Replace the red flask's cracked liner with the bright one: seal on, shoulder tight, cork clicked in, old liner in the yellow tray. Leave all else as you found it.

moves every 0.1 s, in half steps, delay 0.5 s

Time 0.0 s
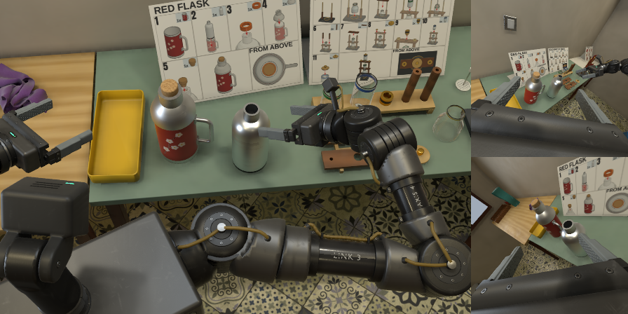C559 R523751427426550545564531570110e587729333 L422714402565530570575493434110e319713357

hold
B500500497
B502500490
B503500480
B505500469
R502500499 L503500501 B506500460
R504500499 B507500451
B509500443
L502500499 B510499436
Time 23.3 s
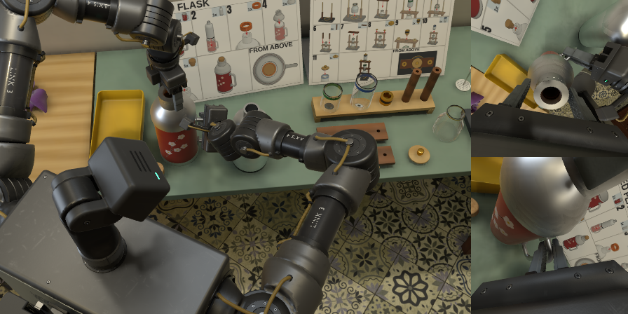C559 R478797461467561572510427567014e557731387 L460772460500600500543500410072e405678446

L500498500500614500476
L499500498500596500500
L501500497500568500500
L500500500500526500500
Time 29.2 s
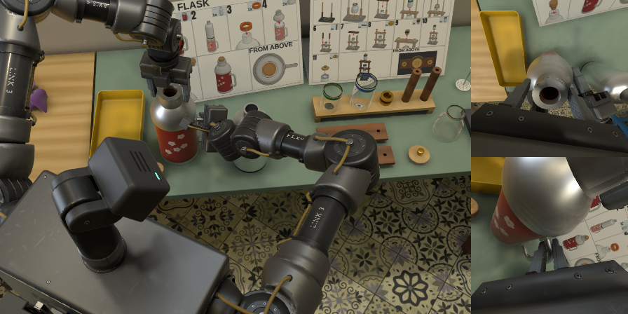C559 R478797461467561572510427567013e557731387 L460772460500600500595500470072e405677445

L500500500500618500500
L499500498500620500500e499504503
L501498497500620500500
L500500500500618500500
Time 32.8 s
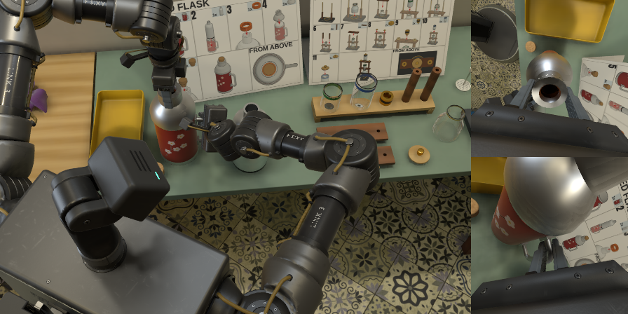C559 R478797461467561572510426567013e557731387 L461771460501600499501501600058e402683449

R502500499501500497527 L500476500
L500450500e496466482
L500424500e497438465
L502414499e501432460
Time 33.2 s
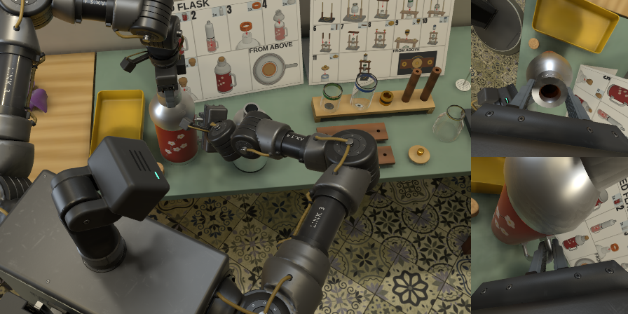C559 R478797461467561572510426567013e557731387 L460770460500600500488500599058e402683449

R499498498 L508416506500510500500e511442463
R501496496 L518434517500522500500e526460470
R507486483 L539466542500548500500e556480477
R515472470 L555494564500572500500e583502483
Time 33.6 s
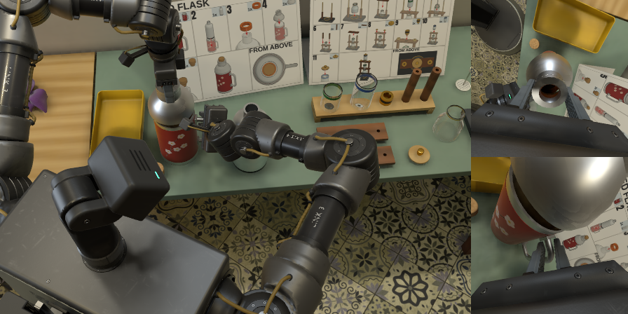C559 R478797461468561572509426567033e557731387 L460762460500600500488500599058e402677445

R521458457499502504500 L558520580500582500500e593526494
R518452452499506509536 L550540587502580499500e589544502
R504446463496518518500 L536560589502576499500e580564513
R487448481493528530500 L525574582502570499500e568582520
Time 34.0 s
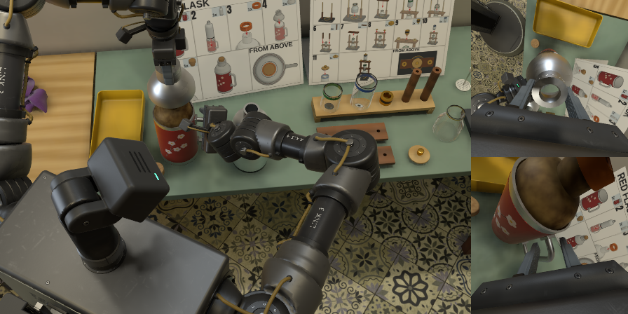C559 R478797460468561572509426567040e557731387 L462749462500600500499500600058e404669440

R475452494492532539500 L517592562502564499500e547592528
R472458499492534540500 L513606540502558499500e525590530
R472458499492534540500 L510614516502550499500e506582532
R470460498493534542500 L506616498500542500500e495576529
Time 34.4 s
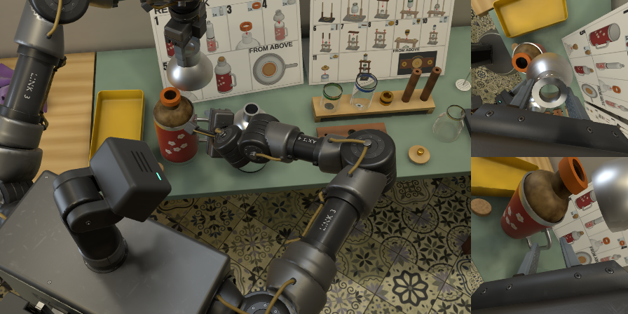C559 R482788452467560573514427567040e563726384 L473753478500600499551501586058e421672438

R468464498493534542500 L500614487500536500500e488570527
R466466499494534544500 L499614484499534498500e484572527
R468466498494534544500 L499604484499530498500e488568521
R468464498494532544500 L499590485500524500500
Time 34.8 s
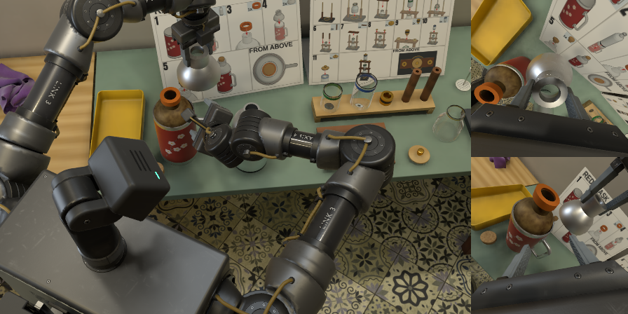C559 R478779450469556577546438564076e562723385 L477772489500600500582500557058e432689443

R470462498496532544500 L501570489500516500500
R472462497496530544500 L500552494502508499500
R474466498497528541500 L501542497502504499500
R477470499497524535500 L499540498e501538504
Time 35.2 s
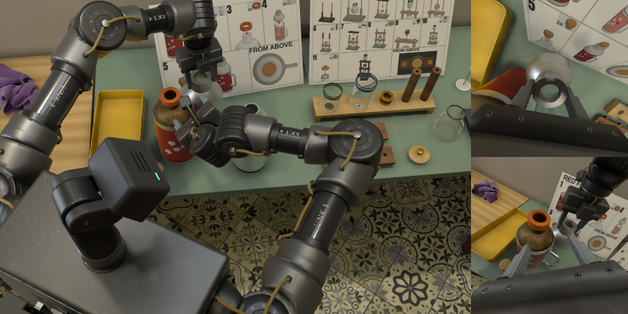C559 R471772450471551581575460552076e556723388 L477794487500600500594500535058e431704448

R485482501499514522500 L500538500
L498534501
L500522500
L502506499
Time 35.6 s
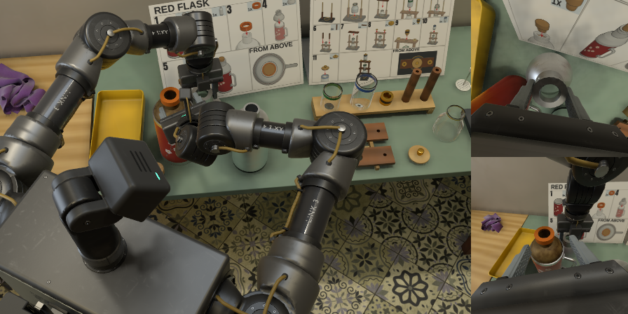C559 R466764449474546585593487535076e548723392 L477808485500600500597500525058e431713450

R500500500500500500500
hold
hold
R496510514
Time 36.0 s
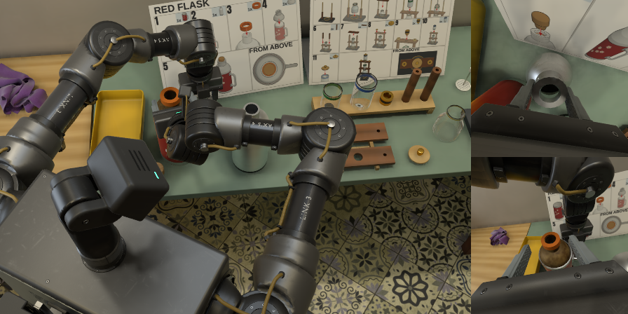C559 R463761450476543587596500527076e543722394 L477815485500600500597500524058e431720450

R491522528
R488532540
R487534542
R487530538
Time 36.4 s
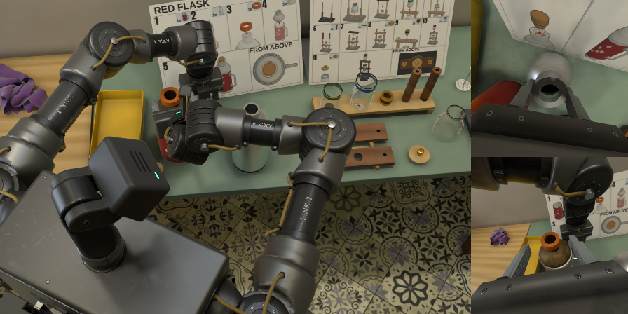C559 R463761450476543587596500527076e543722394 L477815485500600501597500524058e431721450

R490524533500500500463 L500502500498500501524
R494514519
L499502498500500500500
hold
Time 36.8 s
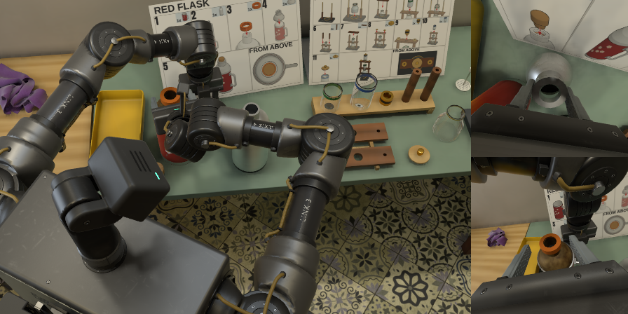C559 R461766456476544587596500527076e544727394 L477815485500600500597500524058e431721450

R500500500
hold
R500496500 L500494500
R500484500 L500476500
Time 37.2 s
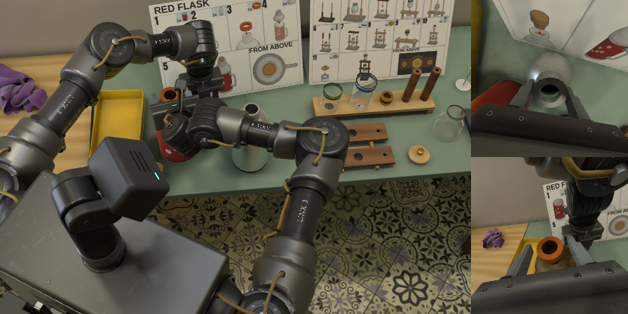C559 R460770461476544587596500526061e542730394 L477815485500600500597500524066e432721450

R501468497 L500450500500502500486
R508464487500496500500 L498424501505512496500
R520468472500492500500 L496408499512524492500
R539480451500484500500 L491396499521542487500
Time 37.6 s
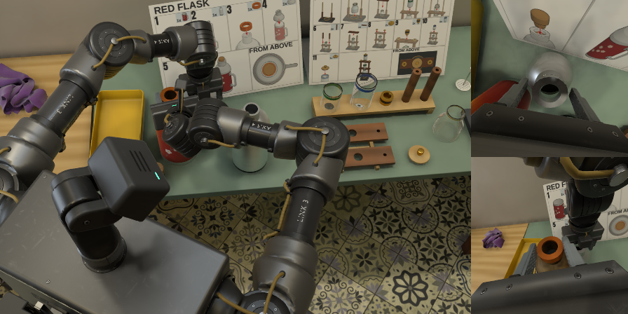C559 R460770461476544587596500527049e542730394 L477816485500600500597500524082e431721450

R554492434500478500500 L490390495527558480500
R564498421500476500500 L480388485535570478500e373406505
R564500420501476502500 L474394473536574475500e361420496
R564498420501474502500e612520412 L463402460538574475500
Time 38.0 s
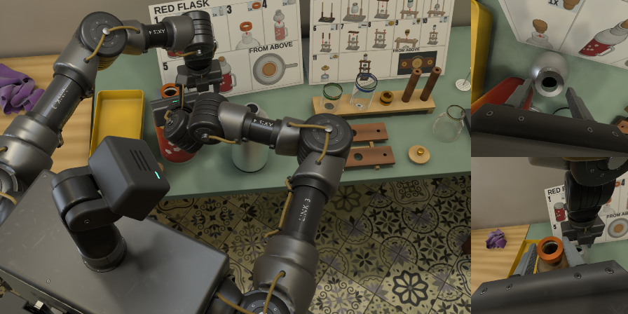C559 R461765460475544586596500528049e543727394 L477805485502600502598498519068e429715451

R562498420500474500500 L456412449540574474500
R562498420500474500500 L449426441541574471500
R561500423500474500500 L444442432542576469500
R551500437500480500500 L439466425544574468500
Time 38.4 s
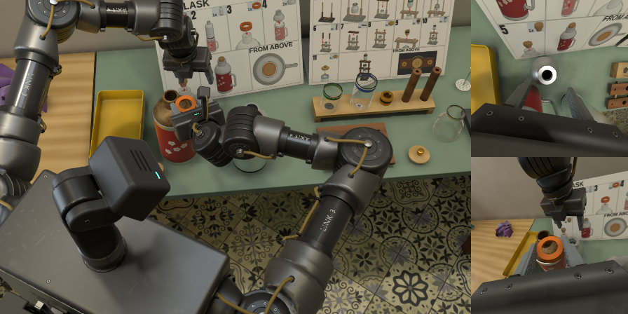C559 R473763444461543581590500543049e566728382 L473781483522595521594484470068e402693453

R537500454500484500500 L439484424542568469500
R519500475 L447498436533552474500
L461502454523536480500
L482504477511520490500
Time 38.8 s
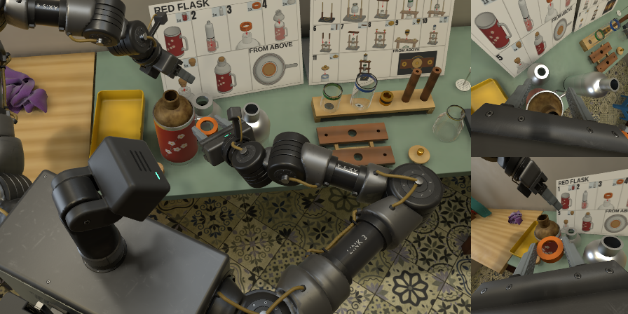C559 R484763431449543575583500556049e581731368 L465766473548583528568484429068e378688450

hold
L502502499500502500500
hold
hold
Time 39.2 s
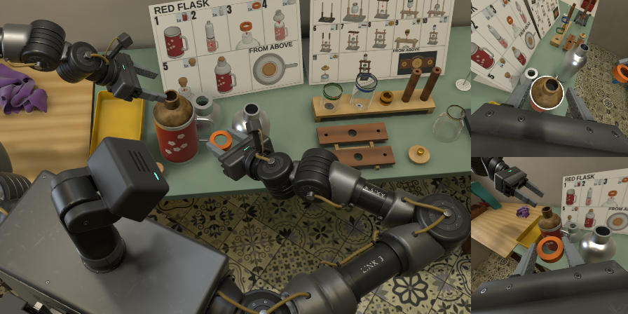C559 R490763422443543570577499564049e591733353 L454763459573564523531498405068e345702442

hold
hold
hold
L516516503
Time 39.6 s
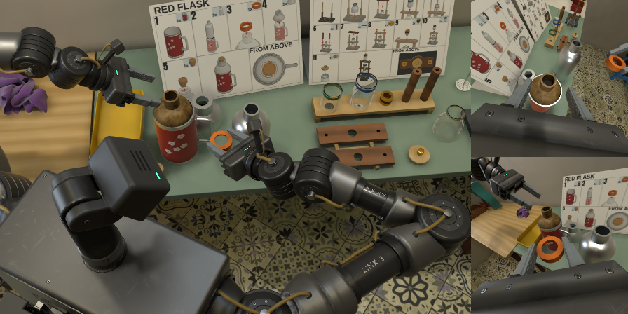C559 R491763422443543570577500564049e591733353 L453763457576562520525500403068e339707439

R500500500 L528530508e533504523
L537542511e544508530
L540544512e544512530
L537540509e541516527
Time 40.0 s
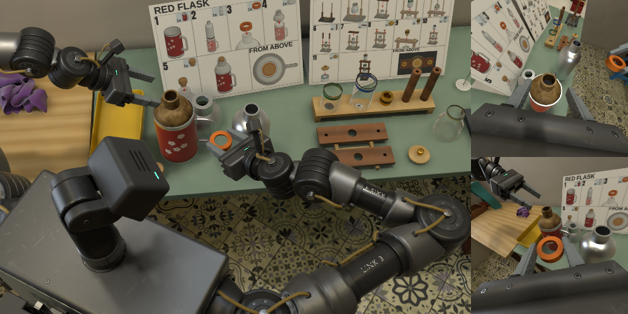C559 R491763422443543570577500564049e591733353 L452763457576562520525500403068e338707439

L530532507e532512521
L518518504499500498500
hold
hold
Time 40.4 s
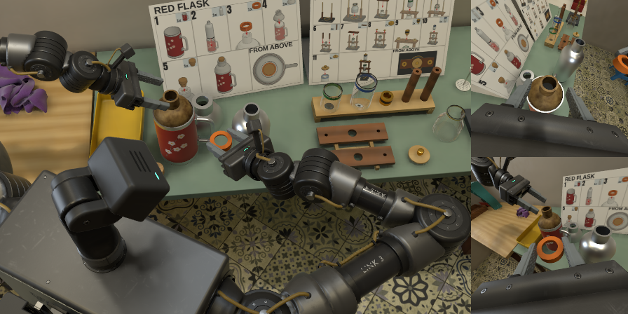C559 R491763423443543570577500564049e591733353 L458769459576562520525500403068e344708443

L497500499500500500461
hold
hold
hold
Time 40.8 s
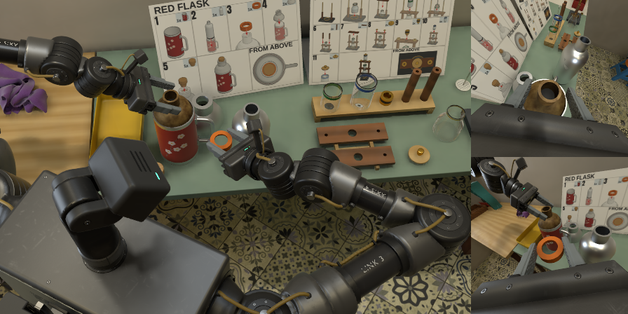C559 R491763423443543570577500564049e591733353 L463775460576561520525500403068e351710447

hold
hold
L500494500
L500472500
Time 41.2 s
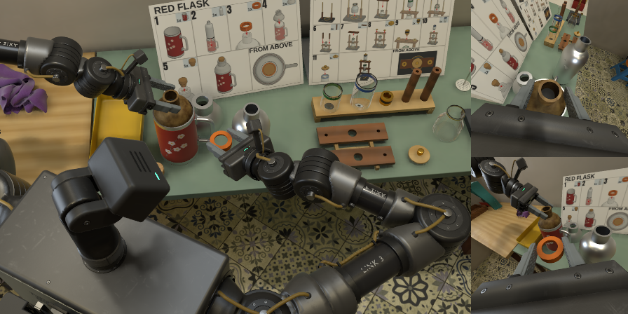C559 R491763423443543570577500564049e591733353 L463775460577561520525500403051e351710447

L500442500
L502412499
L500396500e491436480
L500388500
L500386500
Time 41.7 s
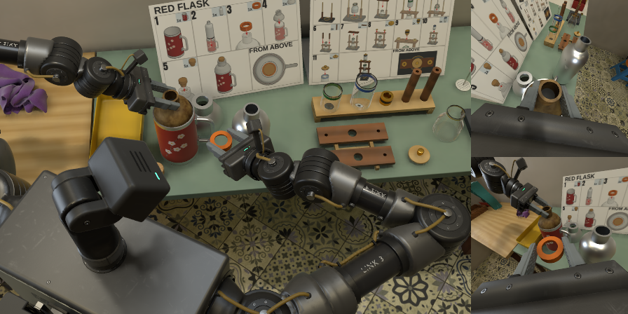C559 R491763423443543570577500564049e591733353 L463775460576561520525500403039e351710447

L502388499
L500390500
L494396502502498499500e494452475
L485410507502494499500e489458472
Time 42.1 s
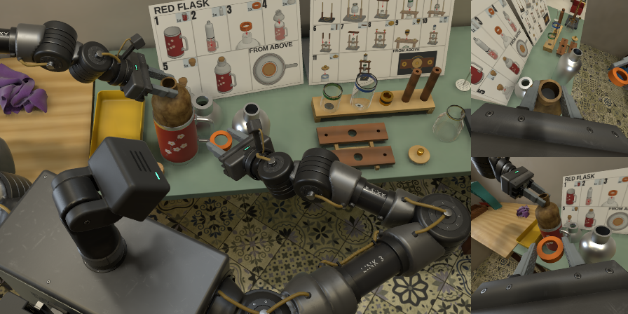C559 R491763423443543570577500564049e591733353 L463757460576562519525499403039e349698443

L456442521502486499500e468480468
L425472536502478499500e447508467
L403494549502472499500e434528465
L396506554500470500500e434538467
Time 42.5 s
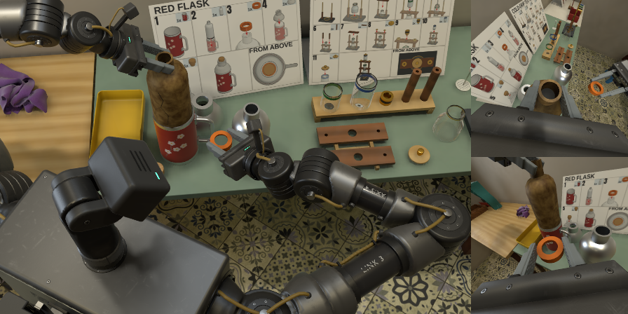C559 R491763423443543570577500564049e591733353 L463738460576562519525499403039e348690440

L402534548499472498500e437552470
L413560537500478500500e441564475
L424588525500482500500e444574477
L432598518500486500500e452574476
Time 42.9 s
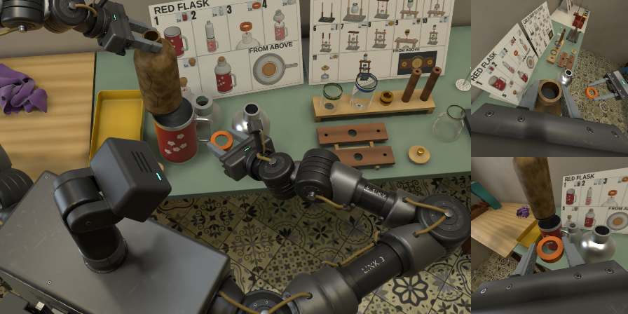C559 R491763422443543570577500564049e591733353 L455726464574562526533500406038e342686434

L437604513500488500500e455574473
L442600509498490501500e461570473
L456580506498492501500e472556478
L468558504e478538480
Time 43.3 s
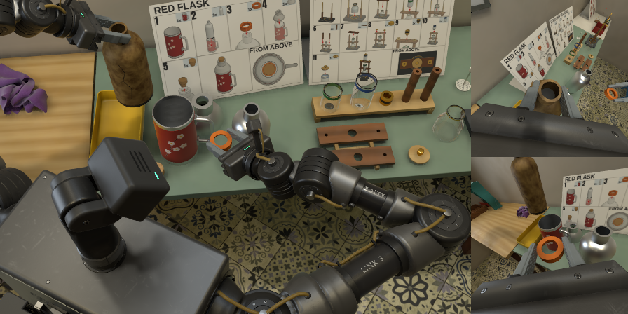C559 R491763423443543570577500564049e591733353 L436732474568561540550500414038e329696428

L484530501
L494508500500498500500
L499498498
hold
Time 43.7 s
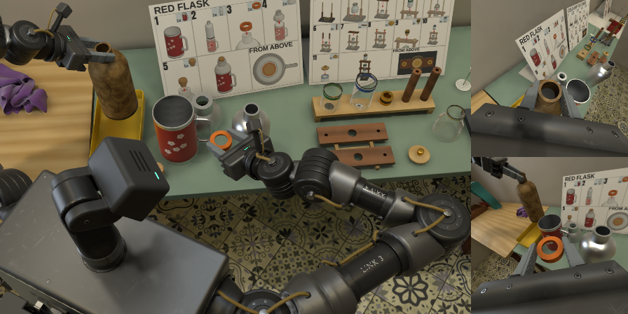C559 R491763423443543570577500564049e591733353 L423752477564561546558500418038e320711423

hold
L500518500
L499538498
L499554498
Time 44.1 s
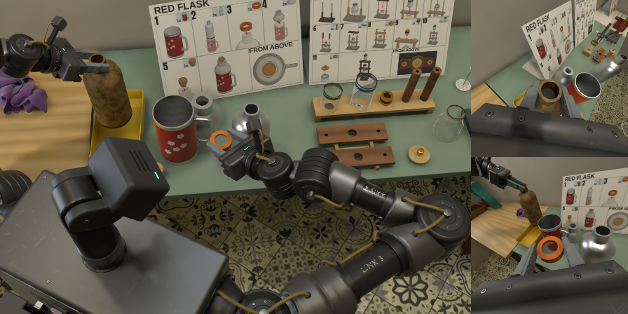C559 R491763423443543570577500564049e591733353 L418760478563561547560500420038e318716420

L499556498
L499548498
L499536496
L499524496
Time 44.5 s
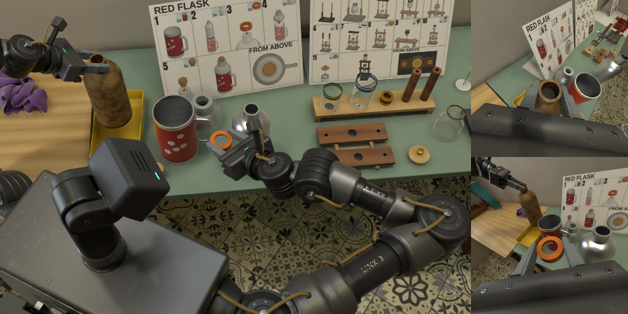C559 R491763423443543570577500564049e591733353 L418761478563561547560500420038e318716420

L499518498
L500508500
L500504500500500500529
hold
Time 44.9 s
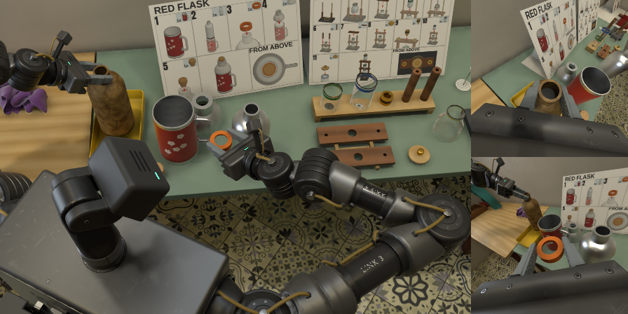C559 R491763423443543570577500564049e591733353 L418772478563561548560500420038e318719421

hold
hold
hold
hold
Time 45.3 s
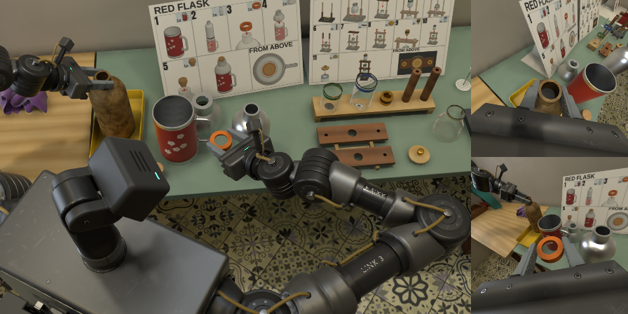C559 R491763423443543570577500564049e591733353 L418776478563561547560500420039e318720421

L499496496
L488478489
L479458482
L480446477500502500500
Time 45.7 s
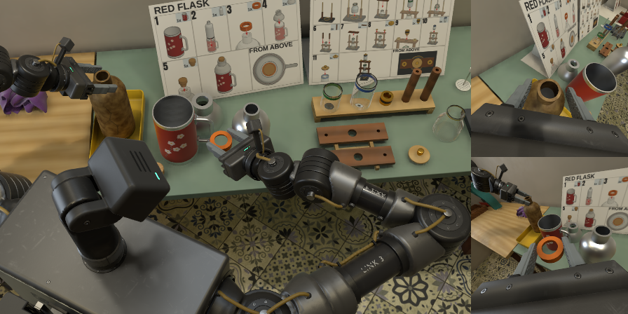C559 R491763423443543570577500564049e591733353 L418776478563561547560500420067e318720421

L494446477500508500500
L535462480500516500500
L577480485500524500500
L609492485500530500500
L621492483499532498500
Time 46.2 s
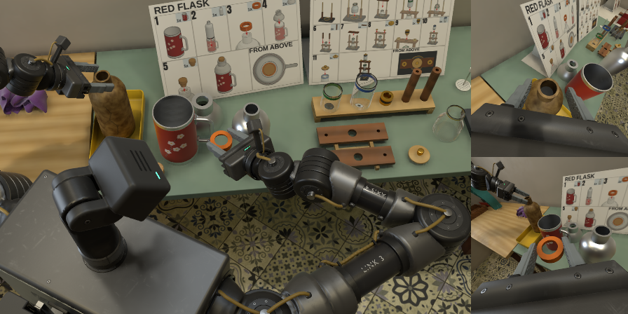C559 R491763423443543570577500564049e591733353 L416772476563561548560500420067e315721418

L623494478499532498500
L622494474499530498500
L621496470501530497500e599466570
L621496470501528497500
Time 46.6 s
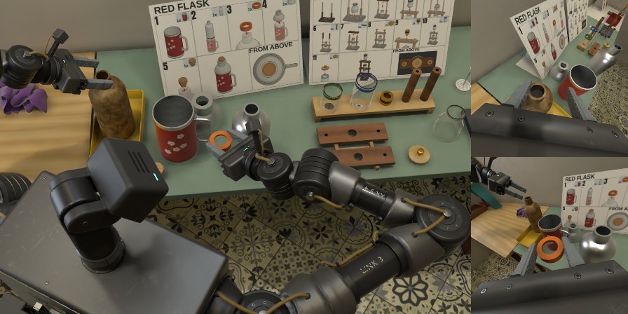C559 R490763422443543570577500564049e591733353 L422764472568561541552500415067e317718420

L620498468501528497500
L619500466499530498500
L619502466499530498500e608486546
L618504467501530497500
